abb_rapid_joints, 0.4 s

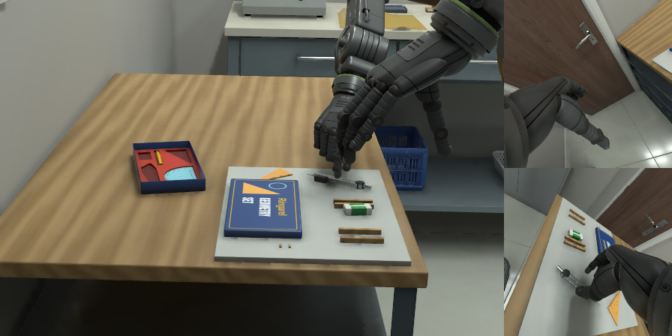R joints 103 65 -126 139 54 -35 33, 365 -130 37, 2 2 -100, 56 83 2, 17, tips 12 19 105, 13 60 105, 5 37 63, -8 34 55, -18 33 50. L joints 16 99 3 123 86 -70 36, 436 365 236, 0 0 -100, -100 0 0, 81, tips 13 10 103, 18 -89 104, 3 -90 105, -11 -90 102, -24 -88 86. Torso joints 699. Base. Camera 673 1121 486, -12 -94 -33, -99 12 2
T_ROB_R: MoveAbsJ [103.1,64.7,-125.8,139.5,53.7,-35.5,33.0], vmax, fine, tool0;
T_ROB_R: g_MoveTo 16.6;
T_ROB_R: Set_thumb [12.2,19.0,104.7];
T_ROB_R: Set_index [12.6,59.5,105.1];
T_ROB_R: Set_middle [5.4,36.9,62.6];
T_ROB_R: Set_ring [-8.5,33.7,55.2];
T_ROB_R: Set_little [-17.9,32.8,50.3];
T_ROB_L: MoveAbsJ [15.5,98.5,2.7,123.3,86.2,-69.8,35.8], vmax, fine, tool0;
T_ROB_L: g_MoveTo 80.6;
T_ROB_L: Set_thumb [12.6,10.4,103.3];
T_ROB_L: Set_index [17.7,-89.0,104.3];
T_ROB_L: Set_middle [3.3,-89.5,105.2];
T_ROB_L: Set_ring [-10.5,-90.1,102.1];
T_ROB_L: Set_little [-23.6,-87.9,85.7];
Set_torso [698.9];
Set_base [0.0,0.0,0.0];

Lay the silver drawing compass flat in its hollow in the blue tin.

T_ROB_R: MoveAbsJ [101.2,65.1,-126.0,139.2,51.5,-34.9,34.0], vmax, fine, tool0;
T_ROB_R: g_MoveTo 16.5;
T_ROB_R: Set_index [12.4,59.6,105.1];
T_ROB_R: Set_middle [5.4,36.9,62.7];
T_ROB_R: Set_ring [-7.8,33.8,55.3];
T_ROB_R: Set_little [-17.6,32.7,50.7];
Set_base [0.1,-0.2,0.0];
